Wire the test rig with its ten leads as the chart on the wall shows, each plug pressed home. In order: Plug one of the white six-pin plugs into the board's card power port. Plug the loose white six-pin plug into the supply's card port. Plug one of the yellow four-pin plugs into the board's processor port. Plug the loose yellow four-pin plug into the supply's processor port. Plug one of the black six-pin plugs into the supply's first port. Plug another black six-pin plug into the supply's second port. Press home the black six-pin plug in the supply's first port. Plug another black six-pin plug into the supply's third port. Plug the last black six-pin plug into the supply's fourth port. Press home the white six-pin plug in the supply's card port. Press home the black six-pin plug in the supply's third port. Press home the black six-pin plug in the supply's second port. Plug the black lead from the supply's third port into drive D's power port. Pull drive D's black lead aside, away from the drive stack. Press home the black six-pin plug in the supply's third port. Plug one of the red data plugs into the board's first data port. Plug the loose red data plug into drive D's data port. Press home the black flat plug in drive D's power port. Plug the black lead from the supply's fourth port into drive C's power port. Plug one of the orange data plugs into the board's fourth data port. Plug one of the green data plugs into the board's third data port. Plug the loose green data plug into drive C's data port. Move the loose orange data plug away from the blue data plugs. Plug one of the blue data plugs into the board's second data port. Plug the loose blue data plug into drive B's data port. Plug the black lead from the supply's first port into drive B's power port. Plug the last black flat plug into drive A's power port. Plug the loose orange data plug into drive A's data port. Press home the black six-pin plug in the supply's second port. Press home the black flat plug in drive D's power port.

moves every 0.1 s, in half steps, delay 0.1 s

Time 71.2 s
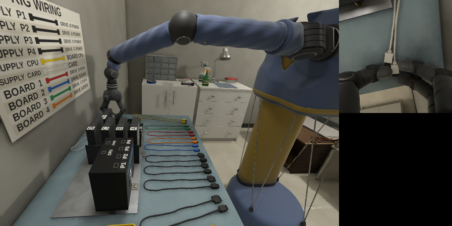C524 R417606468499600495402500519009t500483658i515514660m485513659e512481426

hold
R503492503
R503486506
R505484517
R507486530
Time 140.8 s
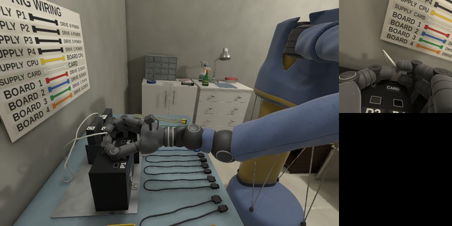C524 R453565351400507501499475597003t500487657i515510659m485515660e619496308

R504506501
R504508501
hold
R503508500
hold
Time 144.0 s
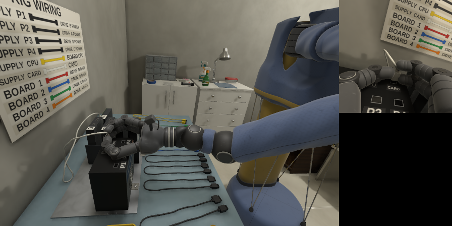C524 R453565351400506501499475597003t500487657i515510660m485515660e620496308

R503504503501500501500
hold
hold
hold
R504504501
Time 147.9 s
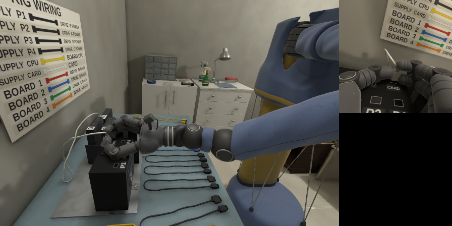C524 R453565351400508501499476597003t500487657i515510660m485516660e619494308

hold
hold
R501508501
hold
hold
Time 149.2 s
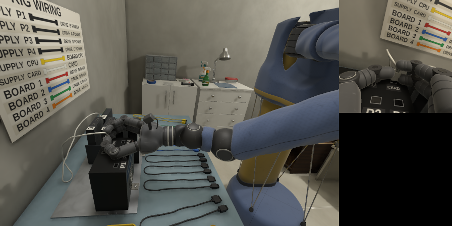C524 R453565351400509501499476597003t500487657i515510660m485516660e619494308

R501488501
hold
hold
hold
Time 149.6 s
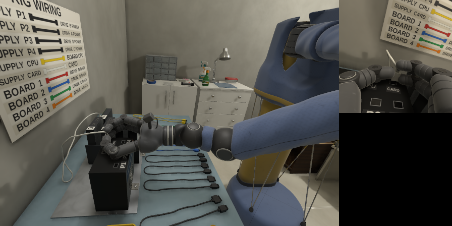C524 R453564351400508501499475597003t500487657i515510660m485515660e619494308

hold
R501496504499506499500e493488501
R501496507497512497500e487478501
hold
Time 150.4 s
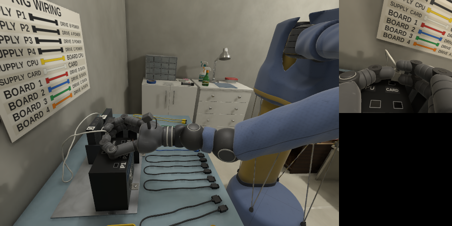C524 R453564352401509507505476597003t500487657i515510660m485515660e619490308

R503502500
R503502500499498499500
R501502501
R500502503
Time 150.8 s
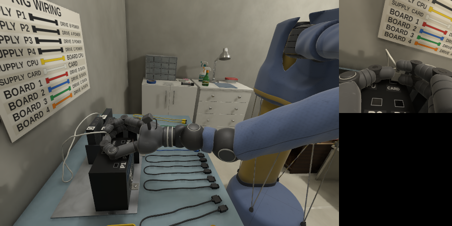C524 R453565351401510506503476597003t500487657i515510660m485516660e619490308

R501504504
R501504501
R501506501
hold
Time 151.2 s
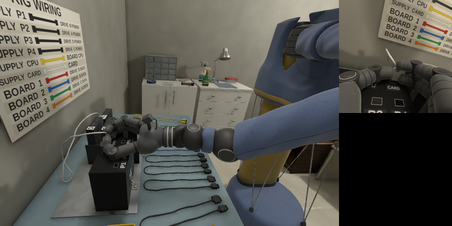C524 R453565351401510506503476597003t500487657i515510660m485516660e619491308

hold
R501506501
hold
hold
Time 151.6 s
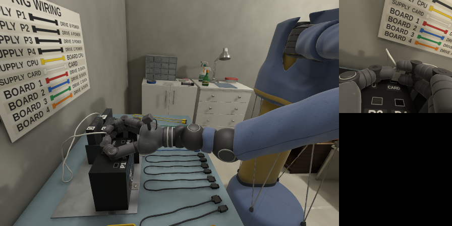C524 R453565351401510506503476597003t500487657i515510660m485516660e619491308

R501508504
hold
R500508503
hold
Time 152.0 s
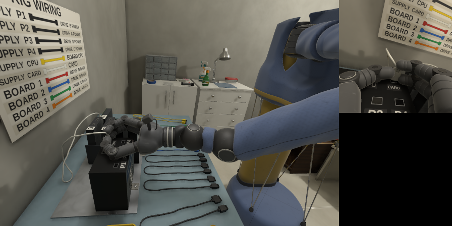C524 R453565351401510506503476597003t500487657i515510660m485516660e619491308

hold
R500502503
R500498503
R500492503
R501488501
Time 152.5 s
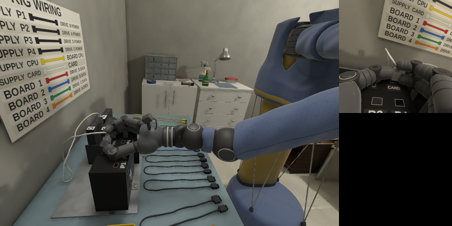C524 R453565351401511506503476597003t500487657i515510660m485516660e619491308

Re493502501
hold
R501494504
hold
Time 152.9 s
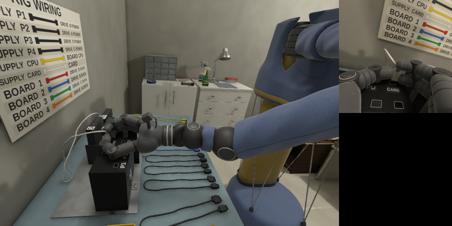C524 R453564351401510506503476597003t500487657i515510660m485516660e619489308

hold
R506494503493494498500
R506492503484488496500
R504492504486490497500
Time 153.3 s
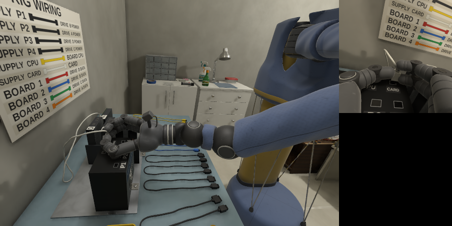C524 R453564351401511503500479598003t500487657i515510660m485516660e619489308

hold
hold
hold
R501498501504502501500
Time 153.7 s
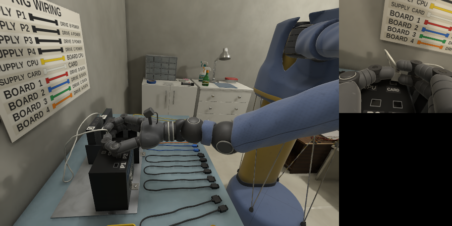C524 R453564351401512499497484599003t500487657i515510660m485516660e618488308

R500500503506504503500
R501502501
R501502501
R501502501
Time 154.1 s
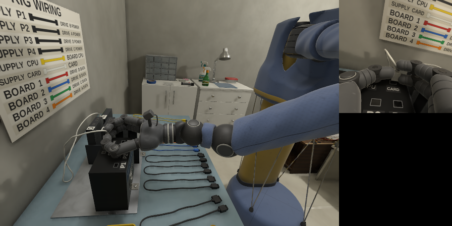C524 R453564351401511501499481598003t500487657i515510660m485516660e618490308

R501502504
R501502504e489506503
R501502501
R501502501
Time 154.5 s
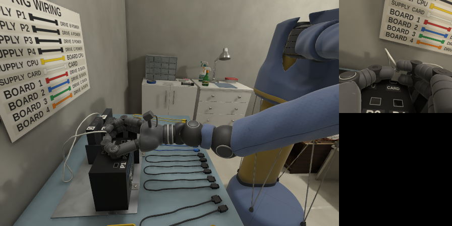C524 R453565351401511501499481598003t500487657i515510660m485516660e618490308

hold
hold
R503502500
hold
R503502503
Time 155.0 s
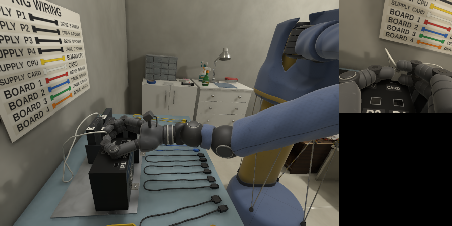C524 R453565351401511501499481598003t500487657i515510660m485516660e617490308

R503504503
hold
R501504501
hold
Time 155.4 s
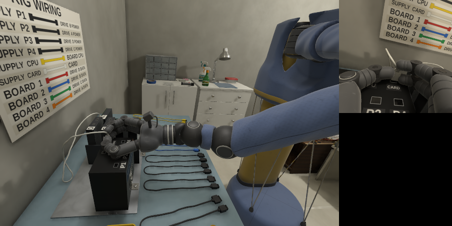C524 R453565351401511501499481598003t500487657i515510660m485516660e618490308

hold
R501500501
R501494501
R501490501
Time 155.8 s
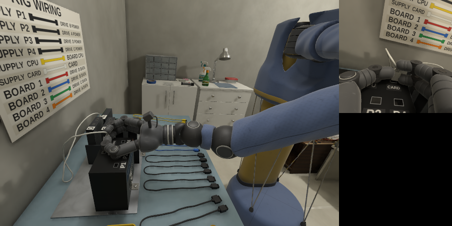C524 R453565351401511501499481598003t500487657i515510660m485516660e617490308

R501488501
hold
R503492503
hold
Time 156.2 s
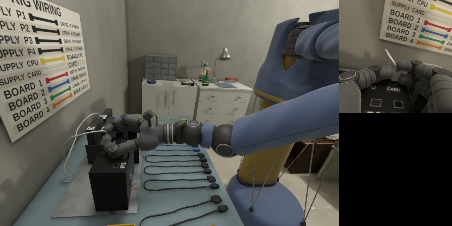C524 R453564351401511501499481598003t500487657i515510660m485516660e618489308

hold
hold
R501498501503504500500
R501500501504506499500
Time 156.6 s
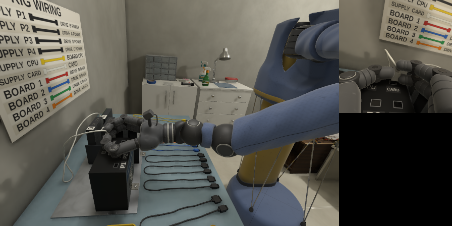C524 R453564351401511501499481598003t500487657i515510660m485516660e618489308

hold
R501496501500502500500
hold
R503496503
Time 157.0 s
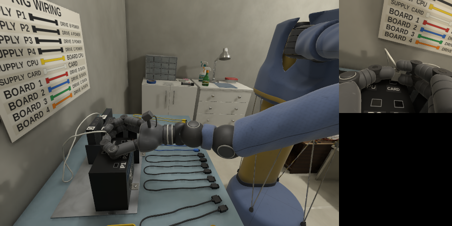C524 R453564351401512504502480598003t500487657i515510660m485516661e618489308

hold
R501496501501502501500
R501498501
R503498503500502503500e489508503
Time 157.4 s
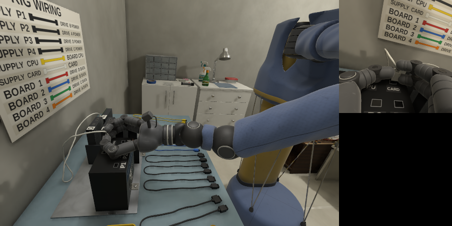C524 R453564351401511505503479598003t500487657i515510660m485516661e619489308

R503500503e491508503
R503502503500500500500
R503502503
R501502504
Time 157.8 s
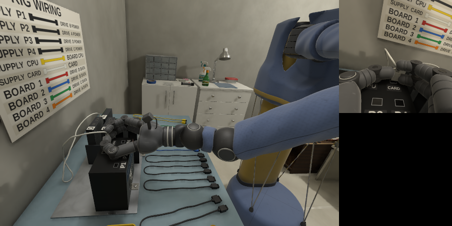C524 R453565351401510506503479598003t500487657i515510660m485516661e618489308

R500504503
hold
hold
R503504503
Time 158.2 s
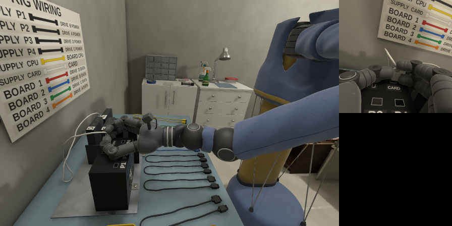C524 R453565351401511506503479598003t500487657i515510660m485516660e618490308

R504504501
R503506503
hold
R503508503
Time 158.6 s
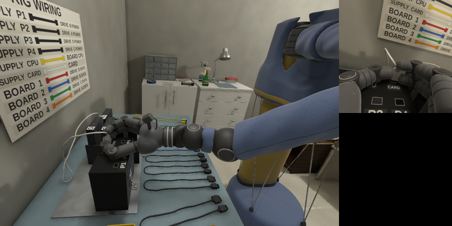C524 R453565351401511506503479598003t500487657i515510660m485516660e618490308

hold
hold
R501506501
R501508501
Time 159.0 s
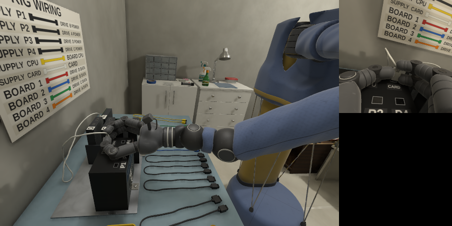C524 R453566351401511506503479598003t500487657i515510660m485516661e618490308

hold
R503508503
hold
R501510501
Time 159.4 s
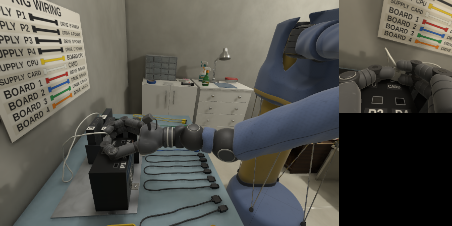C524 R453566351401511506503479598003t500487657i515510660m485516661e618490308

hold
hold
R503506503
R503502503t500505497i500496496m500492496
Rt500494501i500507499m500502498
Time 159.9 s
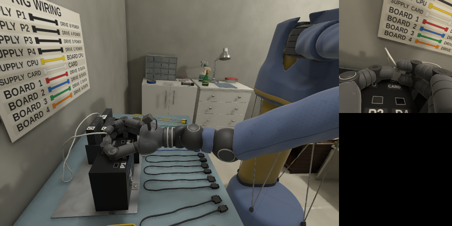C524 R453566351401511506503479598003t500487657i515510660m485516661e618490308

R504502501t500487502i500514500m500509500
R513500502t500486502i500514500m500510500
R525494500t500487501i500511500m500510500e528526495
R538488499t500491501i500504500m500504500e552534491
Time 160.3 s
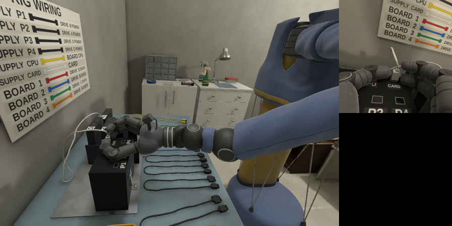C524 R453566351401511505503479598023t500477658i515522660m485523660e619490308

R544478499t500494501m500501500e555520491
R547460499t500498501m500499500e543488492
R545450501t500503500
R528464503
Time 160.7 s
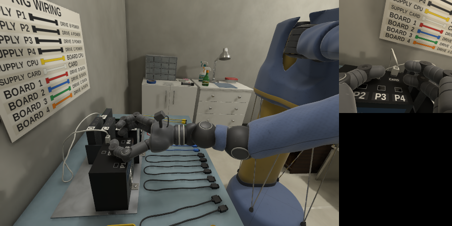C524 R462562350401511505503479598036t500468659i515526660m485526660e630491305

R511486503t500504499
hold
Rt500501500
Rm500500501
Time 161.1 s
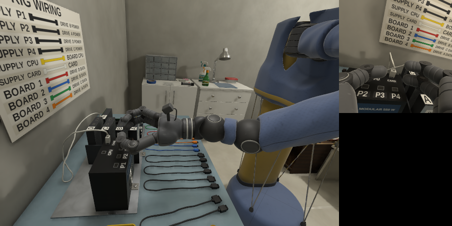C524 R465558351401511505503479598031t500472658i515526660m485526660e634487305

Rt500493507i500507507m500507507
Rt500475517i500527517m500527517
Rt500451519i500549518m500549518
Rt500451511i500553509m500553509
